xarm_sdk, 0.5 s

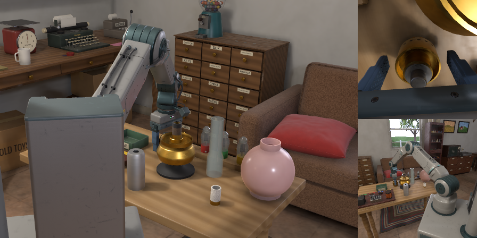R 623 -287 822, 1 1 -100, -58 81 1, 85. Base. Camera -781 -8 1460, 91 -21 -36, -21 -98 3
arm.set_servo_cartesian([623.3, -287.1, 821.6, 179.7, 0.6, -144.5])
arm.set_gripper_position(656)
base.move(0.0, 0.0, 0.0)

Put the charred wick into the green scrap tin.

arm.set_servo_cartesian([619.0, -287.4, 907.3, 179.8, 0.6, -146.9])
arm.set_gripper_position(625)
